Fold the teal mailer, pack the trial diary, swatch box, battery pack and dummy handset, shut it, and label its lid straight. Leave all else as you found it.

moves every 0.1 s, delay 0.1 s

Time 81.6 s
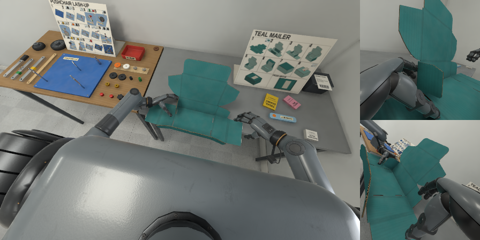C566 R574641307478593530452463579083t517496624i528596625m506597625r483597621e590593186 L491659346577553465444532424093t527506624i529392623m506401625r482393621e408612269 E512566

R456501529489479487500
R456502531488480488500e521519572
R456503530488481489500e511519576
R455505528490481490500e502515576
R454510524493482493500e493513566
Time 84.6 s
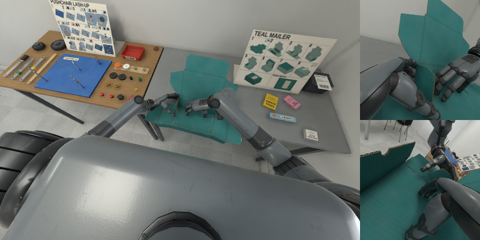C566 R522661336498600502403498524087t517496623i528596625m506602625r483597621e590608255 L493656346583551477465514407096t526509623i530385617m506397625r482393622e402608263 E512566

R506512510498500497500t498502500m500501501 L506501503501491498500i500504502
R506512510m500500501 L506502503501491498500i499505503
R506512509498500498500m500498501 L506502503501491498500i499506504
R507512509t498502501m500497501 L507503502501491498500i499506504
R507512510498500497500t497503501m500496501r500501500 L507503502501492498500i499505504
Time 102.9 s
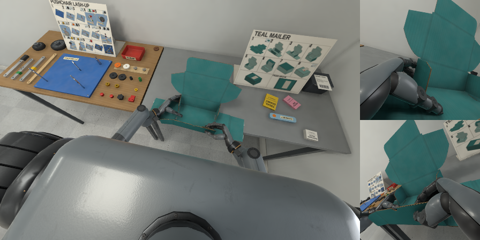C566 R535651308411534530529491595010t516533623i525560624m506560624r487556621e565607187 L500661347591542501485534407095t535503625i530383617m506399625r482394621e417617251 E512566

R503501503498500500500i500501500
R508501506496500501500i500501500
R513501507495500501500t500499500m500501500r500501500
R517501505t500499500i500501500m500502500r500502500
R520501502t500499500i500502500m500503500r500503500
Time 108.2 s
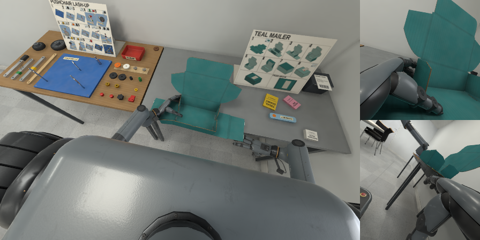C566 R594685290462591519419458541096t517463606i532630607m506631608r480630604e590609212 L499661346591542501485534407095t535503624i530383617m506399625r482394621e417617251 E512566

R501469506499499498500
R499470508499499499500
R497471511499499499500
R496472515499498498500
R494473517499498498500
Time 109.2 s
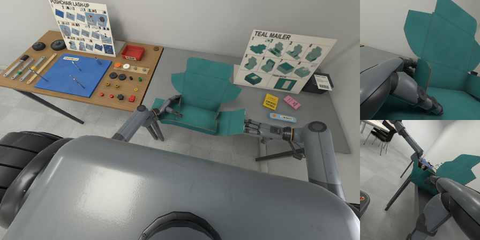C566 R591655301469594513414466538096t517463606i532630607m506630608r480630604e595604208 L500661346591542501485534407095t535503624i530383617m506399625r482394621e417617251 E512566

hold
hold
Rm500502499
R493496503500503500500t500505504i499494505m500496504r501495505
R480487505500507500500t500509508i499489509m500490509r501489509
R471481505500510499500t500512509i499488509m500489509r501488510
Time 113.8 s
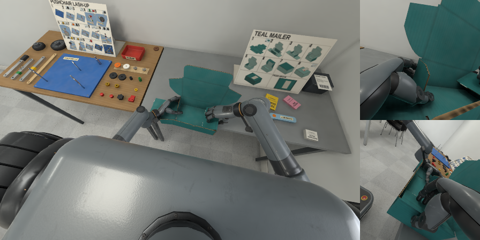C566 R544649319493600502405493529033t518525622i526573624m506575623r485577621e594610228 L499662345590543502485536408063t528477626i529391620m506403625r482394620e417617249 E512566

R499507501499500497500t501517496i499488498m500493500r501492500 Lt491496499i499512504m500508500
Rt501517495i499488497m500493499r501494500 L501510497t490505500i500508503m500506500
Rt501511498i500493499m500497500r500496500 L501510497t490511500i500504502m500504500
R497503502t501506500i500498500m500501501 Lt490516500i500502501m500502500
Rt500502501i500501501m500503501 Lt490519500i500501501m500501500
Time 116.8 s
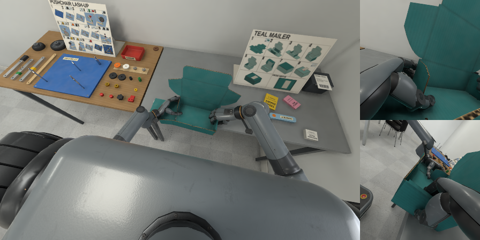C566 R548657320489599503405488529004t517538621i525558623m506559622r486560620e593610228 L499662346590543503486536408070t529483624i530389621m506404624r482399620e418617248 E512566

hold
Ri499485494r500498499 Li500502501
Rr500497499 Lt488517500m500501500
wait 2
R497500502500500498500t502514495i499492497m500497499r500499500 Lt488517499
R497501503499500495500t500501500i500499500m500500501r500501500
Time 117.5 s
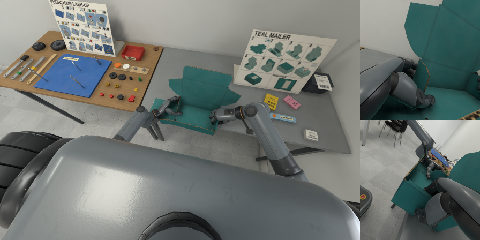C566 R548657320488599503405488529004t517538621i524558624m506559623r486560620e593610227 L499662346591542503486536408070t529483625i530389621m506404625r483399620e418617249 E512566

R497502503498500494500t500499500i500501500m500501500
R498503502498500493500
R498503501502499494500
R499502501506499497500r500499500 L500511495
R499501500509499499500t500503499
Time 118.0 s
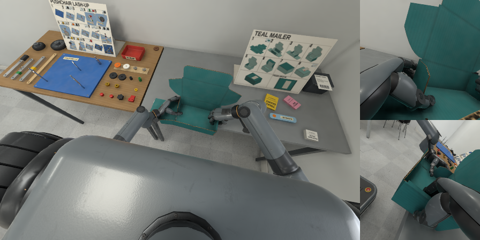C566 R548657320499600504404498529008t517535622i525559624m506560623r486561620e594609229 L499662346590542503486536408071t529484624i530389621m506404625r483399620e418617248 E512566

R500501500511499500500t500498501i500502501m500503502r500498501
R500501499512499501500t500503500i500499500m500501501r500497501
R500500499513498501500t501508498i500496499m500499500
R501500499513498500500e495500480
R500500500513499500500t500506499
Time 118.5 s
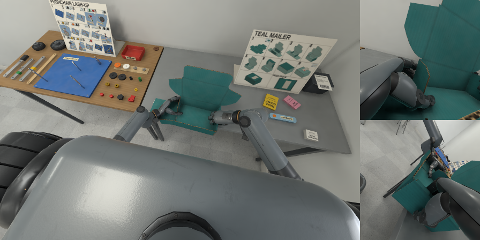C566 R548657320499597525404492525008t517535622i525559624m506560624r486558621e594609220 L499661346590542503486536408071t529484624i530389621m506404625r483399620e418617249 E512566

R500500500513499501500t500502500i500499500
R500500500513499501500t500501500i500501500m500501500
R501501500512499501500t499500500m500501501
R501501500512498500500t499500500i500501500
R500501500513498500500t499499500
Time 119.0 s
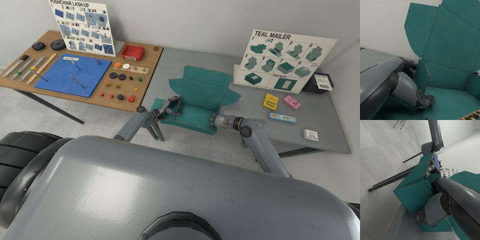C566 R548657320497588547403486521009t517535623i525559624m506561624r486558621e591608210 L499661346591542503486536408071t529484624i530389621m506404625r483399620e418617249 E512566

R500501500512499501500m500501500
R501501500507500501500
R501501500502500500500i500501501
hold
hold
hold
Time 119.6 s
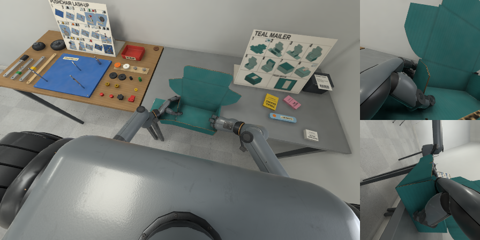C566 R548657320497581558403483518011t517533623i525561625m506562624r486558621e591606205 L499661346590542503486536408071t529484624i530389621m506404625r483399620e418617248 E512566

hold
R500500500
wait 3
R500502501
R500504501
R500505500
R500506500
R500507500
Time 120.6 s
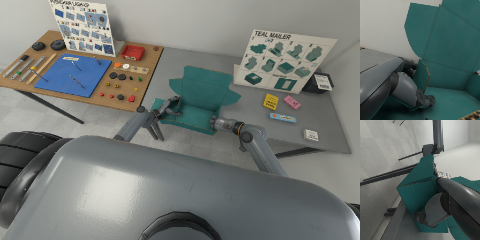C566 R548658320496581558403483518011t517533623i525561625m506562624r486558621e591606205 L499661346591542503486536408071t529484624i530389621m506404625r483399620e418617249 E512566

R500508500
L500511496
hold
Rt501500500
hold
hold
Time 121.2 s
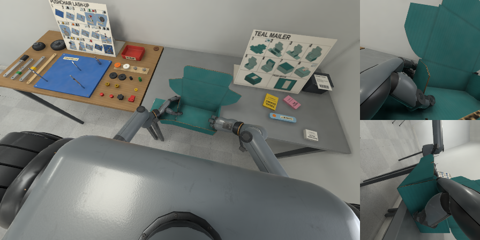C566 R548658320496582557403483518012t517532623i525561625m506562624r486558621e591606206 L499661346591542503486536408071t529484624i530389621m506404625r483399620e418617249 E512566

R501506500t500498500i500503500m500502500r500503500
R501505500t500492500i501508500m500507500r499508500
R501504501t500489500i501511500m500510500r499513500
R501502501i501509500m500509500r499512500
hold
R501501500
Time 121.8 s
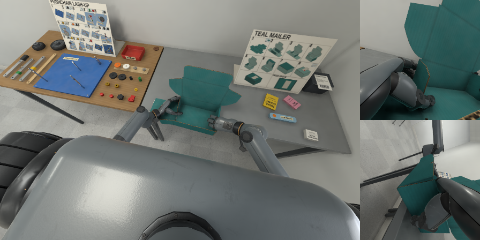C566 R548658320496582557403483518033t517522623i526572625m506572624r485571621e591606206 L499661346591542503486536408071t529484624i530389621m506404625r483399620e418617249 E512566

R501500500
R501499501
R501498501
R501498500
hold
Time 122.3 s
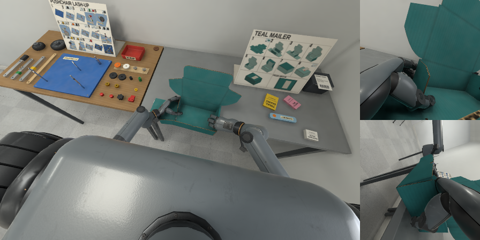C566 R549657320497581558403483518036t517521623i526573625m506573624r485573621e591606205 L499661346591542503486536408071t529484624i530389621m506404625r483399620e418617249 E512566

R500500501
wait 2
R500499503497500500500t500505500i499494500m500495500r500495500e497503504
R501499505494501500500
R502498506493501500500i499494500m500495500r500495500
R501498506493501500500t500504500i499494500m500495500r500495500
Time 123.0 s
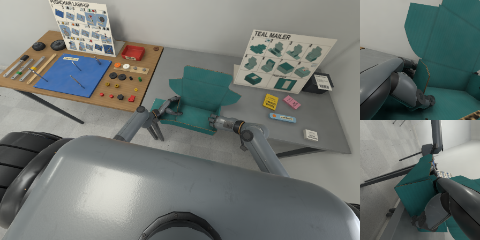C566 R549657321497584555403484519028t517524623i525568625m506570624r485569621e590607207 L499662346591542503486536408071t529484624i530389621m506404625r483399620e418617249 E512566

R501498506494501500500i499494499m500495500r500495500
R501499505494501501500t500503500i499494499m500495500r500495500
R501499505493501501500t500503500i499495500m500495500r500494500
R502498506493501500500t500504500m500495500r500494500
R502498506493501500500t500504500i500497500m500495500
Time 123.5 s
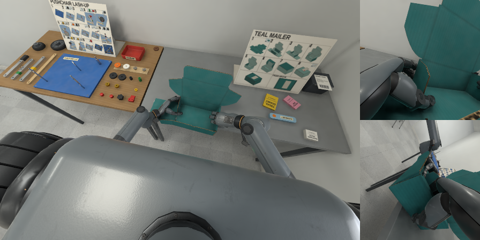C566 R549656323497590544404485522016t517529623i525560624m506562625r486562621e592608213 L499662346591542503486536408071t529484624i530389621m506404625r483399620e418617249 E512566

R501499505494501500500t500504500i500500499
R501499504496500500500t500504500m500500499r500499499
R502500502t500504500m500501500
Rt501507498i500495499m500497499r500498499
Rt502518493i499487496m500492497r500497499
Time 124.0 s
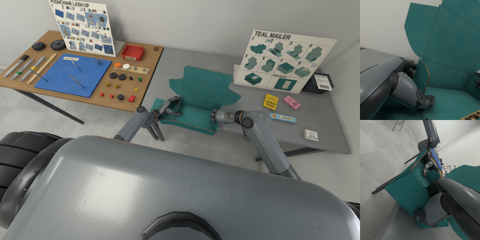C566 R550655324497593536404488524009t517534624i525560624m506559624r486559621e593609218 L499662346591542503486536408071t529484624i530389621m506404625r483399620e418617248 E512566

Rt503528487i498481493m500489495r500495498 Lt491517500
Rt503524489i499484494 L500507497t491520499m500498500r500502501
Rt503523490m500491496 L501504498t492524499i500504502m500493500r500498501
Rt503521491i499486494 L501500499500501501500t491526498i499506503m500489500
Rt502519492i499488495m500492497r500497499 L500498500t489525497r499494500
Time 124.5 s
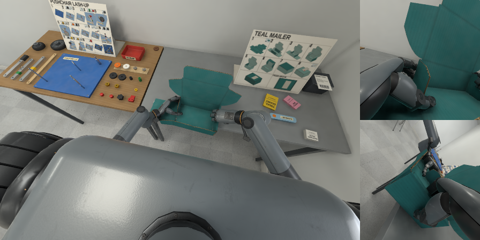C566 R550655324497593536404488524004t517537623i524557624m506557624r486558621e593609217 L499661345590543503486536408075t529488625i529390621m506402625r483399621e418617248 E512566

Rt502517494i499490496m500493498 L497498501t486525495
Rt502515495i499491497m500494498 L495499501501501501500t485523493
Rt502514495i499492497 L492500501t487521492
R499501501t502513496m500495498r500498499 L487501502t486518492i500499500
Rt502511497i499493498 L478500506t485513492e492497502
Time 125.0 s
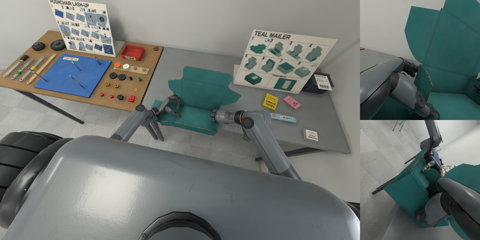C566 R550655324497593536404487524004t517536623i524556624m506557625r486558621e593609218 L498658346591542502486535407096t523512622i529395624m506393625r482393621e415616249 E512566

Ri500494498m500496498 L470498510t484508494e490496504
Rt502510497 L465497513t485504496e491496504
Ri500495498r500499500 L465496513t490499499e493497504
Rt501509497 L466495513t492497500e493497505
L469495512t496495502e493497506
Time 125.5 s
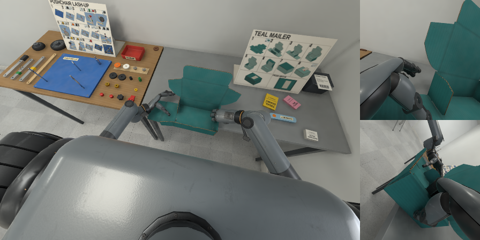C566 R549655324497593536404488524005t517535623i524556624m506557624r486558621e593609218 L484656351590543502485535407096t512522617i529395624m506393625r482393621e409613251 E512566

R500501500r500498499 L480496509t500494503e496498505
Rt502511496i500494498 L493499503t506494503e500499502
R501501500t502513496 L500500500500500499500t508496503e501500501
Rt502514495i499493497m500496498
Rt502515495i499492497m500495498 Lt504499501
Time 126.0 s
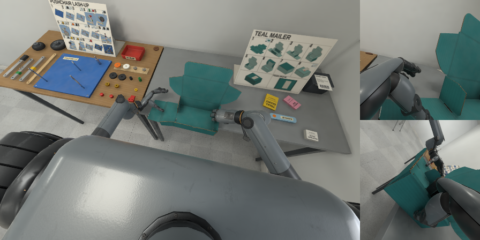C566 R549655324497593536404487524005t517535623i524556624m506557624r486558621e593609217 L475654354590543502485536408096t513514621i529395624m506393625r482393621e408612252 E512566

hold
Rt502516495i499491497
hold
L500500499
Rt502514495i499492497
Rt502513496
Rt502511496i499493497
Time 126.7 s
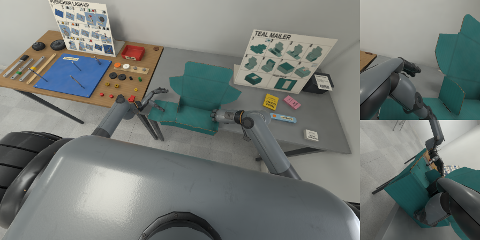C566 R550655324497593536404488524004t517535623i524556624m506557625r486558621e593609217 L475654354590543502485536408096t517513622i529395624m506393625r482393621e408612252 E512566

Ri500494497m500496498r500499500
R500502500t502510497i500494498 L491496495t500495502i499506501m500506500r501506500
R500504500t502512496i499493498 L476487485t500490502i499511501m500511500r501512500
R500506499t503516495i499491497m500494498r500498499 L467482475499501500500t500488501i499510500m500512500r501513500
R500508500t503517494i499490496 L469483468497502499500t500489501i499507499m500512500r501513500
R500508500t503516494i499491496 L475487463495503498500t500500499i499507499m500512500r501513500
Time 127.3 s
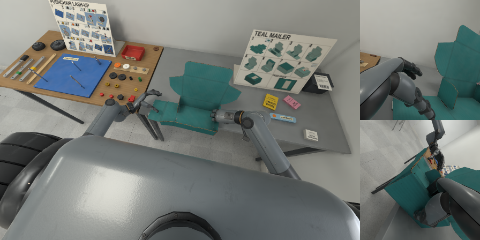C566 R550656325497593537404487524004t516535623i524556624m506557624r486558621e593609218 L465649347590543501484535408080t517503624i528408625m506405625r483406621e403609245 E512566

R500508500m500495498 L483490458493504498500t500516495i499510500m500512500r501513500
L489493455491505498500t500512497i499511500m500506500r500505500e486477469
L491494454490505497500t500501501i500504500m500505500r500504500e488476470
Rt504519493i499489496m500494497 L491493454491505497500t500493502i500503500m500504500e491476472
Rt504520493 L492493454491505497500t500493501i500502500e494476472
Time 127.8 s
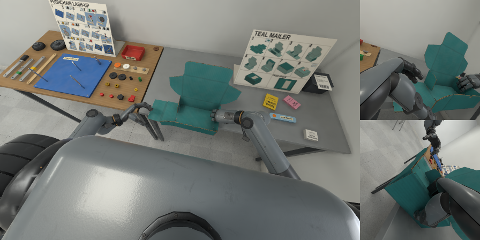C566 R550656325497593537404487524004t516535622i524556624m506556624r486558620e593609218 L457643323591539489479522405074t517509623i527419625m506419625r484419621e396597228 E512566

Rt504521492 L498498460492505497500t500492500e497481478
L509507473494504498500t500489500
L519514485t499488500
Rt504519493 L524517494t499488500
L526518498t500498500i500502500m500501500
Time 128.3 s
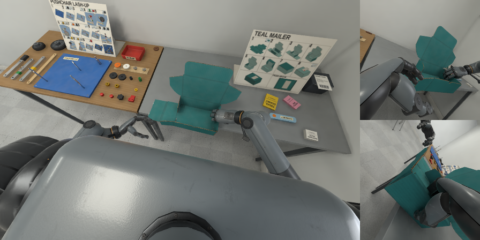C566 R550656325497593537404487524004t516536622i524556624m506557624r486558620e593609218 L460646306592535480474513404056t517493624i526421625m506421625r484421621e395590218 E512566

L526519500t501488499i499508499m500504499
L521514508499500500500t500496500i500499500m500499500
L514505523t500490499i500502499m500501499
L511499533498500501500t500501500i500496500m500498500
R500508500t504518494i499490496 L512498536e492509531
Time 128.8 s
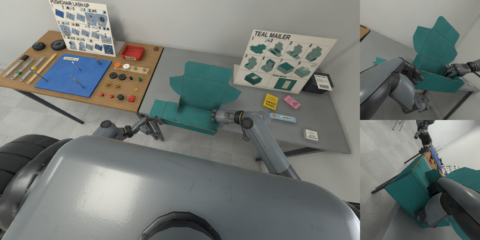C566 R550656325497593537404487524004t516536622i524556624m506557624r486558620e593609218 L471652312592534479474512404042t517482623i526424624m506423624r484421621e398597223 E512566

Rr500499500 L518498530498500501500m500497501
L527499521498500501500m500497501
L533500510499499501500i500499500m500497501
Rr500499500 L536500502m500499500
L529500498m500501500
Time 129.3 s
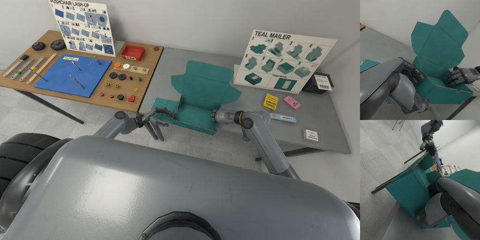C566 R550656325497593537404487524004t517536622i524556624m506556624r486558621e593609218 L484651322591534478474509404048t517485623i526422624m506420625r484421621e397602237 E512566

L515500498
Li500499500
hold
L500500501
hold
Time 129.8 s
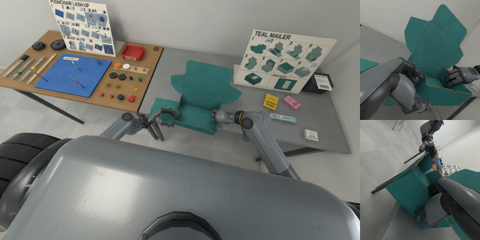C566 R550656325497593537404487524004t517536622i524556624m506556624r486558621e593609218 L489651321591534478474509404048t517485623i527420625m506421625r484421621e398603238 E512566

hold
L501500502
hold
Li500500501
hold
Li500501500
L502501501t500497500i500503500m500503500r500503500
L508501503499502500500t500492500i499509500m500509500r501508500
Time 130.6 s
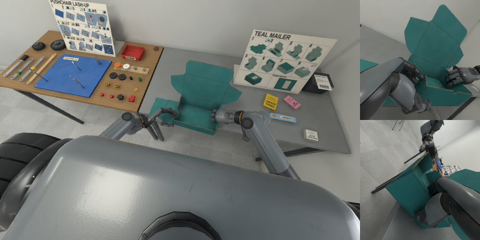C566 R550656325497593537404487524004t517536622i524556624m506556624r486558621e593609218 L489651322591534478474509404048t517485623i527420625m506421625r484421621e398603238 E512566

L515501503499504500500t500488500i499513500m500512500r501512500
L516501500t500489500i500503500m500513500r501512500
L513501495t500490500i500496499m500506499r501507500
L511500492t500501500i500497500m500502500r500505500
L510500493t501490497i499513498m500502499r500504500
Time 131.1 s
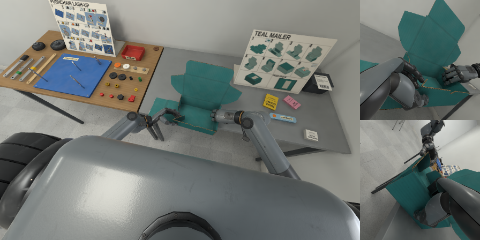C566 R550656325497593537404487524004t517536622i524556624m506556624r486558621e593609218 L495651321591534475470508405026t517474624i526428625m506435625r486435621e399605242 E512566

L507500495t502482494i498519497m500505498
Rt504517494i499488495m500495498r500498500 Lt501485495i499514497m500504498r500502500
L500501501t501487496i499509498m500505499r500504500
Lt501491497i499507498m500504499
Lt502490497i499508498m500504500r500504500
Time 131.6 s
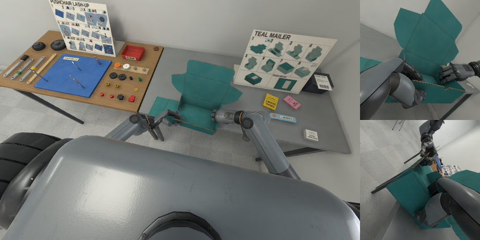C566 R550656325497593537404487524004t517536622i524556624m506556624r487557621e593609218 L498651318591534475471508405006t517462620i525441623m506440623r486439621e399605241 E512566

Lt502487496i499509497m500504499r500503500
Lt502486495i499510497m500505499r500503500
Lt502486496r500503499
Lt502492498i500507498m500503499r500503499
Lt501496499i500504499m500502500
Lt501499500i500502500m500501500r500502499
Lt501501501i500501500r500501499
Rt504518494r500498499 Lt500502501i500501500
Lm500502500
L500500502m500501500r500499500
L498501506498501501500r500499500e493497511
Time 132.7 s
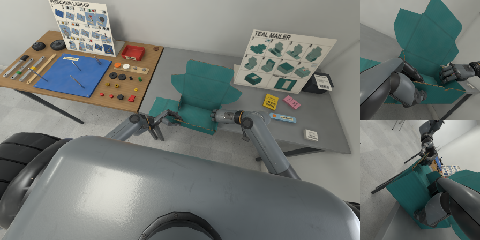C566 R550656325497593537404487524004t517536623i524556624m506556624r487557621e593609218 L498651319591534475471509405007t517466623i524442624m506443624r487444620e399605241 E512566

L495501511495500502500i500499500m500499500e490495516
L490500514496500502500t500500499i500498500m500498500r500499500
L486500512498500501500t500500499i500497500m500497500r500498500
Rt504516494 L481500511t500500499i500497500m500497500r500497500
L476500510501500500500t500503500i501494500m500493500r499493500
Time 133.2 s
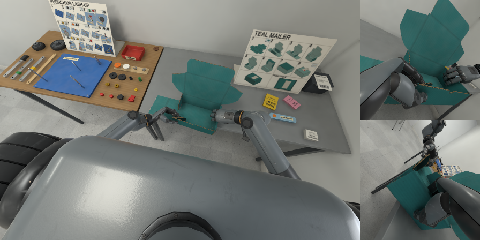C566 R550656325497593537404487524004t517536623i524557624m506556624r487556621e593609218 L494651323590535473470503405013t517470623i525440624m506441624r486442621e396603245 E512566

L472500510t500510500i501487500m500488500r499487500
L471500510501500499500t501518500i502484500m500485500r498483501
Rt503518494i499486494 L481500506t500512500m500487500r499486500
Lr499492500
hold
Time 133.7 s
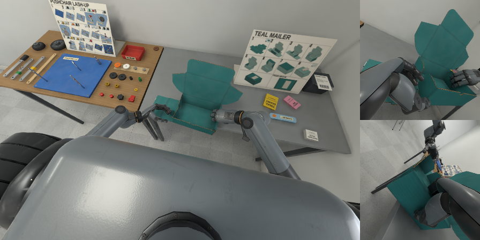C566 R550656325497593537404487524004t517536622i524556624m506556624r487556621e593609218 L480651327590534474470505405045t517485623i526423625m506424624r485424621e395602243 E512566

hold
hold
hold
R501506499t504517494 L485495502
R501505499 L469490503
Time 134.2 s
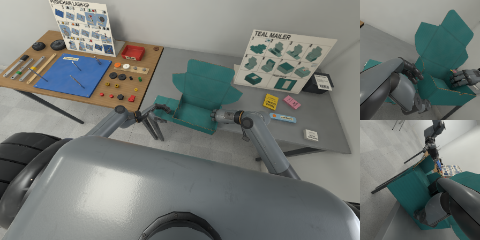C566 R550656325497593537404487524004t517536623i524556624m506556624r487556621e593609218 L480651327590534473470505405049t517486623i526421624m506421624r485421621e395602243 E512566

R500504499 L463488503
R500502499t503516495i499487495r500499500 L464487503e490488495
R501501500 L468488502e491489496
R501501500499498500500 L473490502e494492497
R501501501500496500500t503515495r500498499 L485495501e497496499
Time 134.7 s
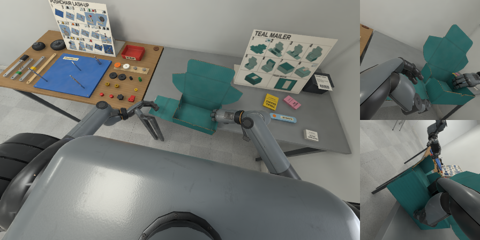C566 R550656324497593536404487524004t518536623i524557624m506557624r487557621e593609217 L462645329590535474470505405049t517486623i526421624m506421624r485421621e390596239 E512566

R502501502500495501500t502513496i499487495m500496499 L495499501
R502501504500495501500t502512496i499488495r500499500
R502501504500495500500t501511496
R501501503500494500500t501510497i499490496m500497499
R501501503500494500500t501509497r500498499 L500500500
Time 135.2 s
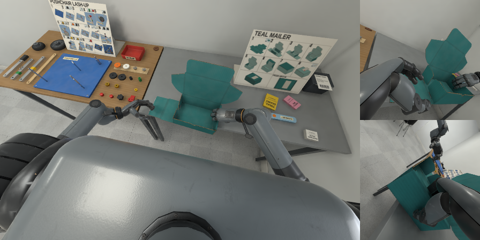C566 R550656325494593536402487516004t518536623i524557624m506556625r487556621e595608221 L458644329590535473470505405049t517486623i526421624m506421624r485421621e389595239 E512566

R501501504500494500500t501510497
R501501504500495500500
R501501502500497500500
R501501501
hold
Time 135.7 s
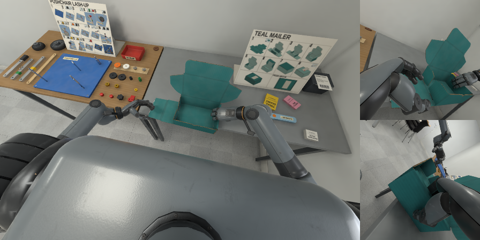C566 R550656327491593535401487508005t518535623i524557624m506556625r487555620e597607225 L458643329590535473470505405049t517486623i526421624m506421624r485421621e389595239 E512566

hold
hold
R500501498500498500500
R499501497500497500500
R499501495500497500500t499510497m500498499
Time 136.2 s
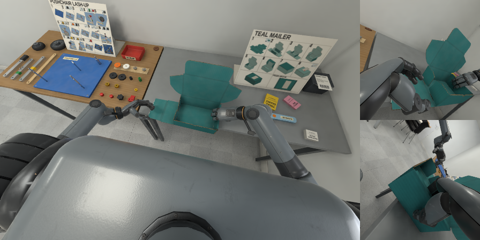C566 R550655326490593535401487506005t518535623i524557624m506556625r487555620e598607225 L458644329590534473470505405049t517486623i526421624m506421624r485421621e389595239 E512566

R499501495499497500500
hold
R500501499500499501500
hold
hold
